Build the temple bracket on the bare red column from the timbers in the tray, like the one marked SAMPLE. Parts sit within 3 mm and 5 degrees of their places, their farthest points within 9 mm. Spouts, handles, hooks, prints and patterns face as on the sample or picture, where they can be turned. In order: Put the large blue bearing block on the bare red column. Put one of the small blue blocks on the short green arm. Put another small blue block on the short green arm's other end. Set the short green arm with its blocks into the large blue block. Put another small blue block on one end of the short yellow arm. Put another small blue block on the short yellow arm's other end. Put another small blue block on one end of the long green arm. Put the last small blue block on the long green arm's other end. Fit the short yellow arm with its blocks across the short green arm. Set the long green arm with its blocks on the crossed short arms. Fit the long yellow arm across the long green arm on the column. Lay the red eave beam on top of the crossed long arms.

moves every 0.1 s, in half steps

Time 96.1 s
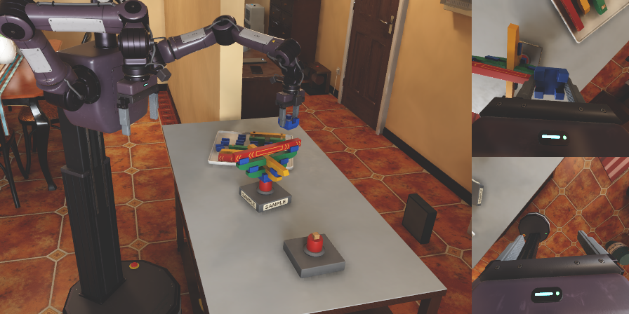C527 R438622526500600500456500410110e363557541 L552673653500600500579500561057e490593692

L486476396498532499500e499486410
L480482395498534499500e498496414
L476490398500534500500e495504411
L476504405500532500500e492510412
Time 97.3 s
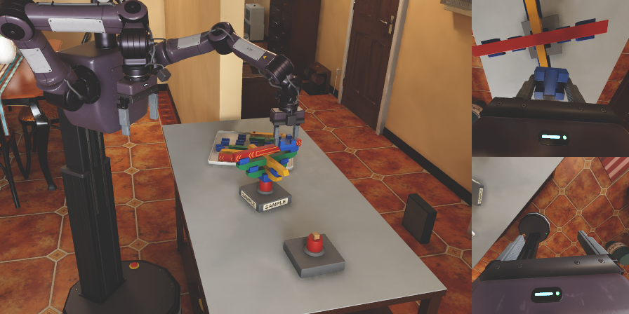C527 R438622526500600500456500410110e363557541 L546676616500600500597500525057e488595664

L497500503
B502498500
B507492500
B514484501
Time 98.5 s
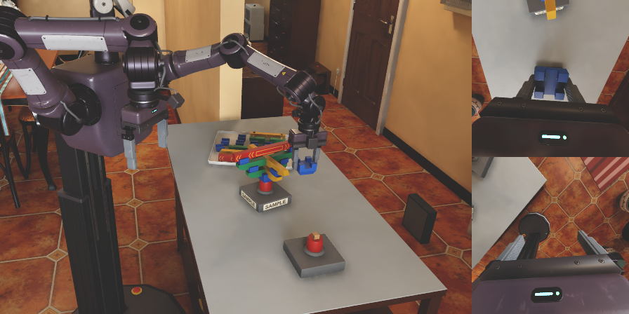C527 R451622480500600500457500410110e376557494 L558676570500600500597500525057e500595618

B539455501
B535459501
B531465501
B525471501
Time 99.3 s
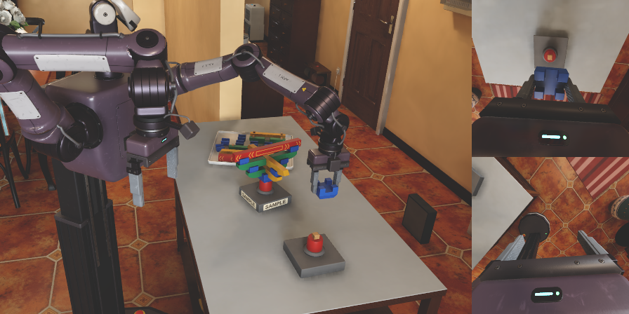C527 R460622448500600500457500410110e384557462 L567676538500600500597500525057e509594588

hold
hold
hold
hold
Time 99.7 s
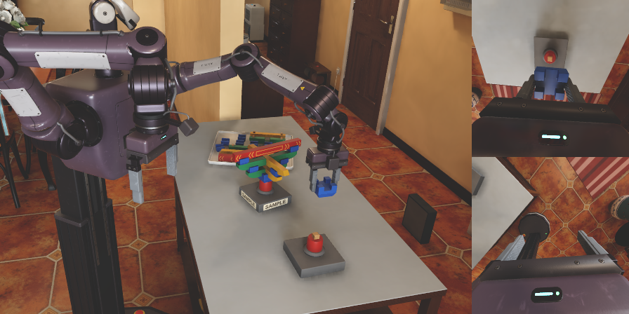C527 R460622449500600500457500410110e385557463 L567676540500600500597500525057e509595587

hold
hold
hold
hold
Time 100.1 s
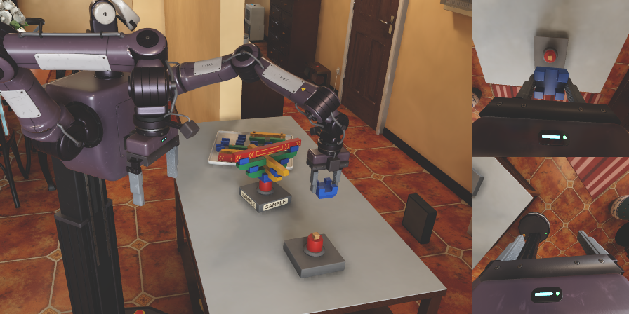C527 R460622448500600500457500410110e384557462 L567677539500600500597500525057e509595587

L496512505
L497532503
L496558505
L497576507500498500500
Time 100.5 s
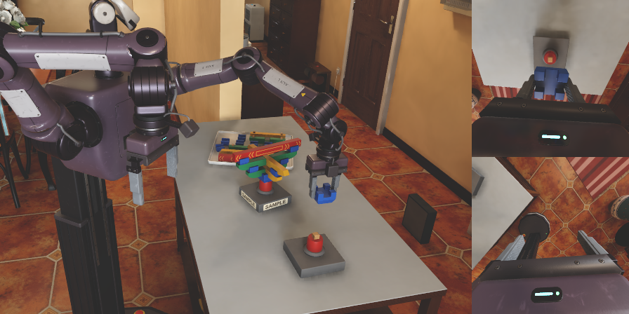C527 R460622448500600500457500410110e385557462 L566684539500600500597500525057e510598588

L493588510
L493590510498498499500
L494582508
L495568507
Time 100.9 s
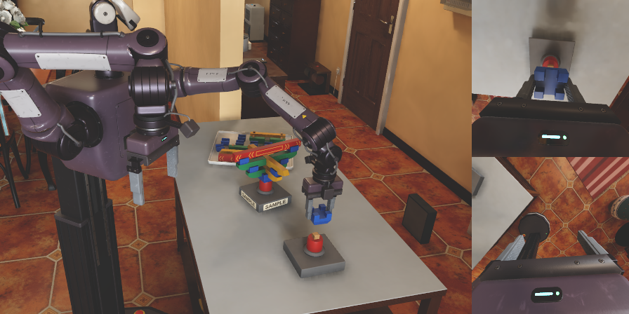C527 R460622449500600500457500410110e384557462 L566703541500600500596500527057e513609589

L496550505501498498500
L496532505
L497516503
L497510503
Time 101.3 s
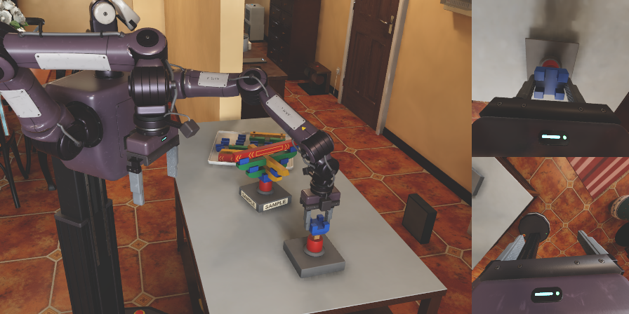C527 R460622449500600500457500410110e384557462 L566712541500600500596500527057e513614589

L497504503
hold
L498500504
hold
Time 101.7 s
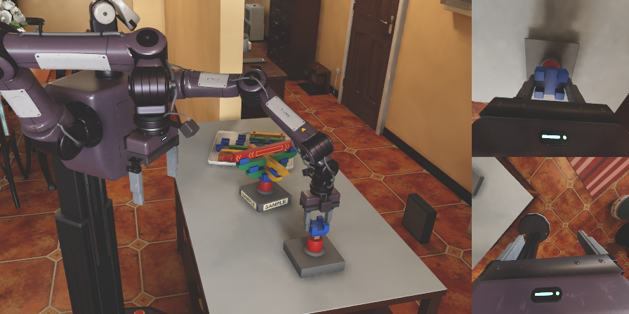C527 R460622449500600500457500410110e384557462 L566713541500600500596500527057e513615589

hold
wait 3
L495498507
hold
hold
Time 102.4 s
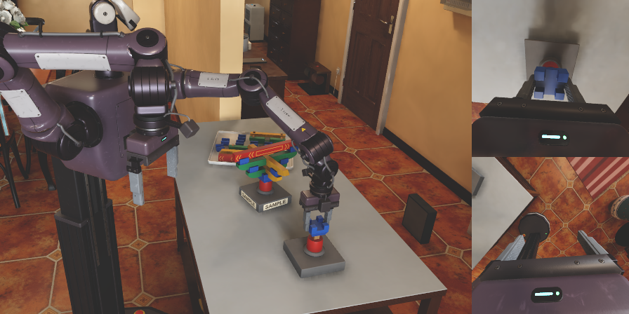C527 R460622449500600500457500410110e385557462 L565713542500600500596499527057e513614589

hold
hold
L497498501
L499500497
L501504498
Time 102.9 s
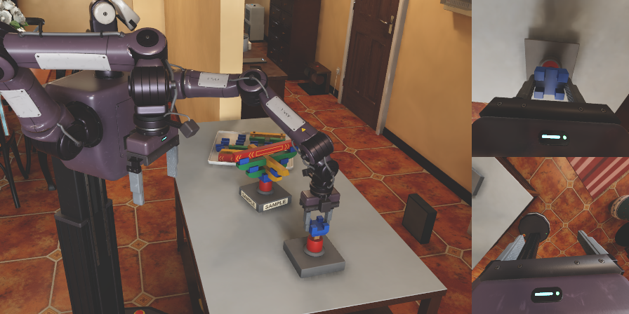C527 R460622449500600500457500410110e385557462 L566713541500600500596500527057e513615589

L499506502
L497508503
L497510503
L497510503
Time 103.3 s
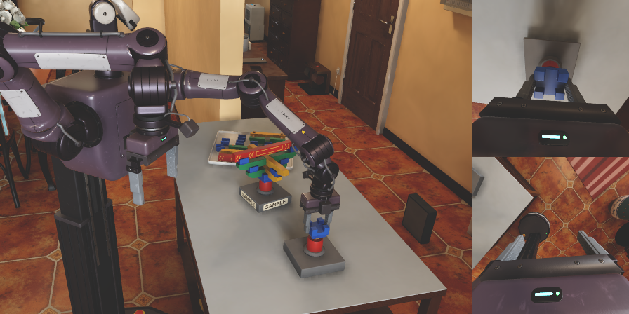C527 R460622449500600500457500410110e385557462 L566715541500600500596500527057e513616588

L498514504
L498516504e498528490
L498518504
L498520504
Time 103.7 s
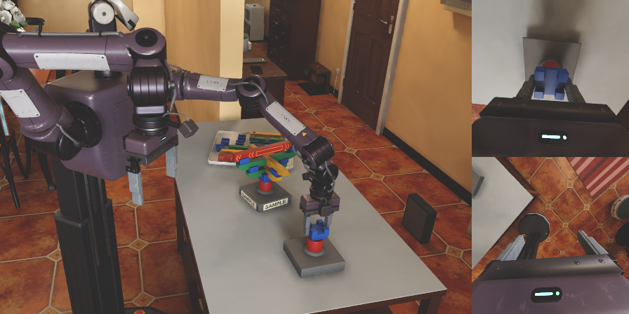C527 R459622448500600500457500410110e385557462 L566717541500600500596500528057e513619587

L497518503
L497516503
hold
hold
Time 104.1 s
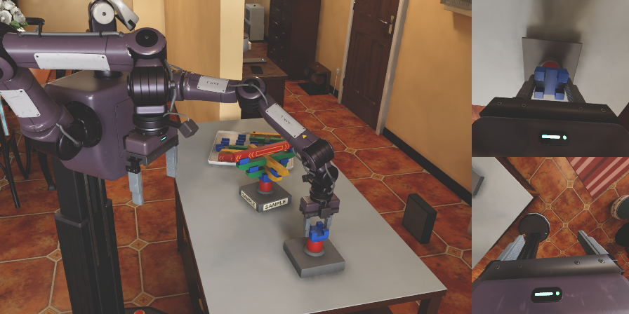C527 R459622449500600500457500410110e385557462 L566718541500600501596500528057e513620587

hold
L497504503500500500512
L497500503
L497498503
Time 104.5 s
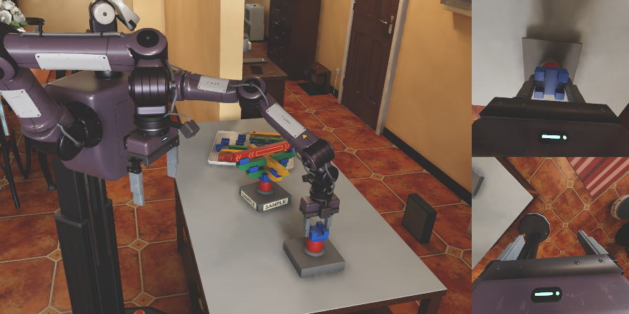C527 R460622448500600500457500410110e385557463 L566718541500600501596500528063e513620587

hold
hold
hold
hold
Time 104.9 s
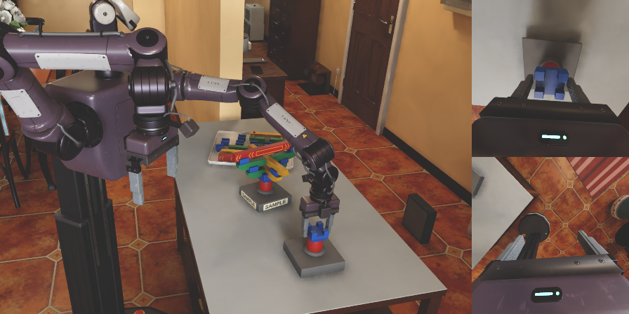C527 R460622449500600500457500410110e385557463 L566718541500600501596500528069e513620587

hold
hold
L497480503
L496458505500502500480
L495434515500508500500
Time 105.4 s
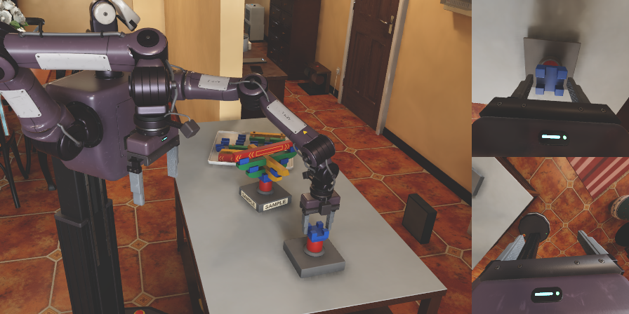C527 R460622448500600500457500410110e385557463 L566714541500600501596500527069e513617589

L494420528498514499500
L493420545497522501500
L492430558499530502500
L492442562502534501500
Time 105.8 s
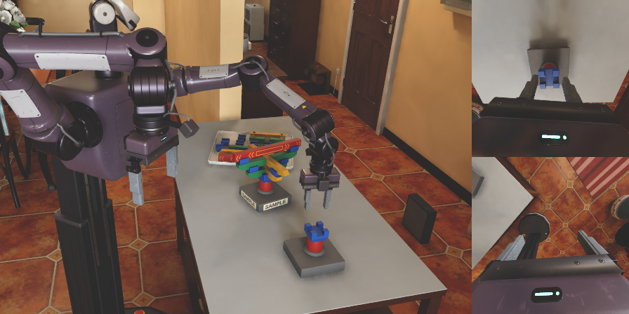C527 R460622449500600500457500410110e384557463 L565697550500600499599500511049e514606601

L492452562502534501500
L491458560499534502500
L491462560499534502500
L491466560500534500500
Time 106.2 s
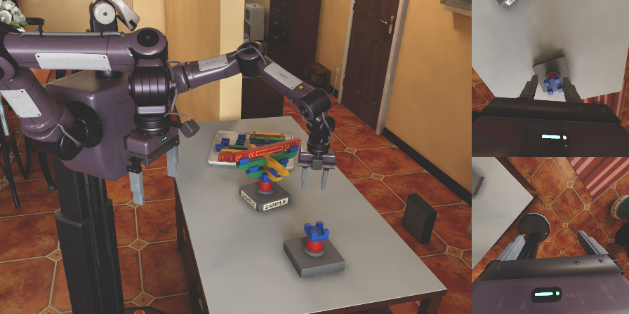C527 R460622449500600500457500410110e385557463 L563687563500600500599500484049e511598614

L491468560500532500500e486474537
L492472558500530500500
L493476550500528500500
L494484539502522501500
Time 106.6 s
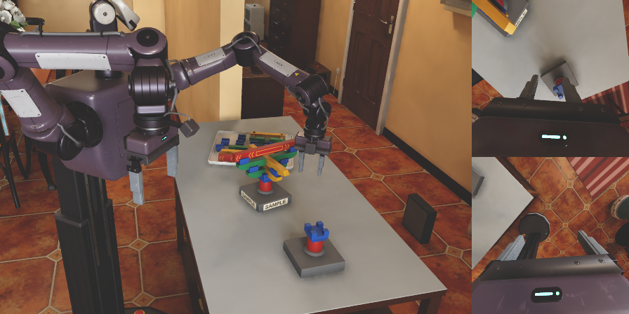C527 R460622449500600500457500410110e385557463 L562681575500600499592500461049e508593624

L495488526502514501500
L496494514500508500500
hold
hold
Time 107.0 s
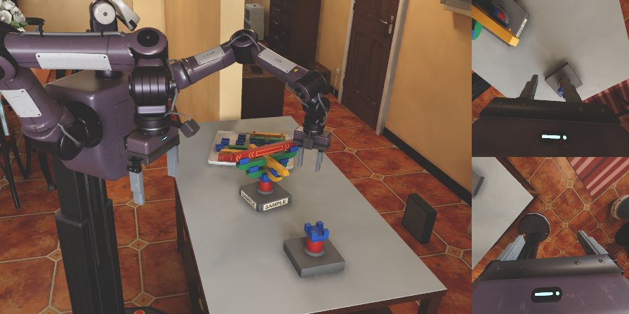C527 R460622449500600500457500410110e385557463 L562680579499600500589500454049e507593627

hold
hold
hold
L498498499
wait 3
B499501499
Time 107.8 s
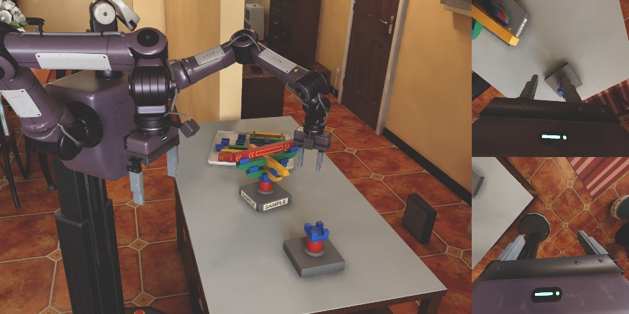C527 R460622449500600500457500410110e385557463 L562680579499600500589500454049e507593626

B494505496
B487511492
B480517489
B474523485
